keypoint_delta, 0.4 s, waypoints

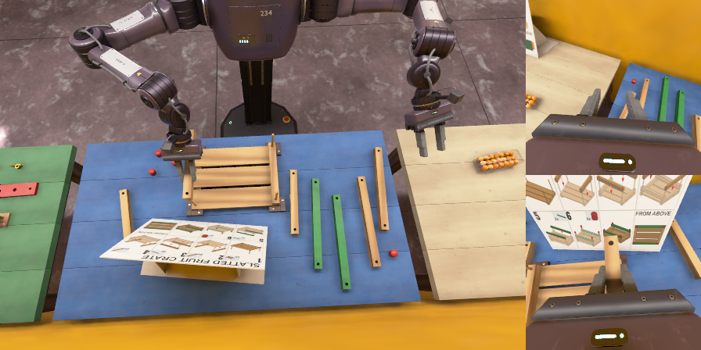R -244 805 293, 3 78 -62, -100 1 -5, 25. L 475 696 336, 29 58 -76, -94 0 -35, 46. Base. Camera 975, -1 94 35, 100 1 0

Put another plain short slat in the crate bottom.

R490511501476501499526500501 L499499500 B500500500
